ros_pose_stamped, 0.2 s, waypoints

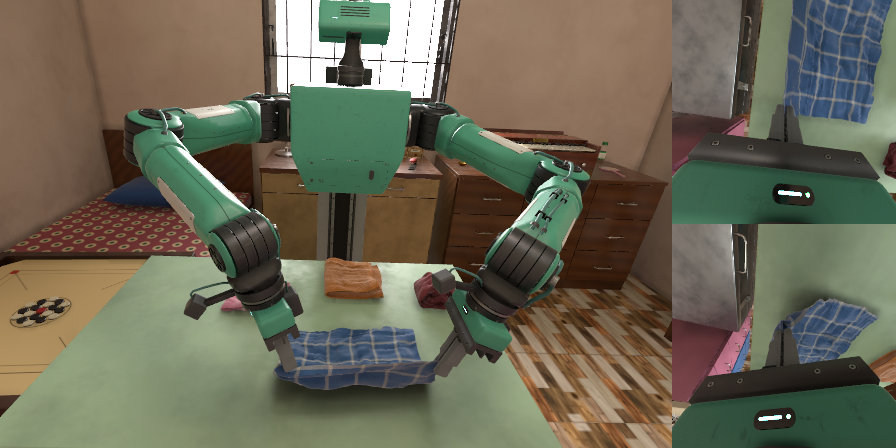R 730 -101 894, 0 27 -96, -91 -41 -11, 2. L 728 142 891, 1 -38 -93, -100 0 -1, 2. Base. Camera 1165 -44 1320, -92 2 -40, 0 100 4
right_pose: {position: {x: 0.7296, y: -0.1006, z: 0.8939}, orientation: {x: -0.836, y: 0.531, z: 0.073, w: 0.115}}
right_gripper: {position: 0.0017}
left_pose: {position: {x: 0.7284, y: 0.1419, z: 0.8912}, orientation: {x: 0.693, y: -0.695, z: 0.137, w: 0.133}}
left_gripper: {position: 0.0018}
base: {forward: 0.0000, left: 0.0000, turn_left: 0.000}

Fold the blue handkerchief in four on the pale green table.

right_pose: {position: {x: 0.7297, y: -0.0997, z: 0.8933}, orientation: {x: -0.837, y: 0.531, z: 0.072, w: 0.114}}
right_gripper: {position: 0.0000}
left_pose: {position: {x: 0.7285, y: 0.1431, z: 0.8922}, orientation: {x: 0.693, y: -0.695, z: 0.137, w: 0.133}}
left_gripper: {position: 0.0004}
base: {forward: 0.0000, left: 0.0001, turn_left: 0.000}
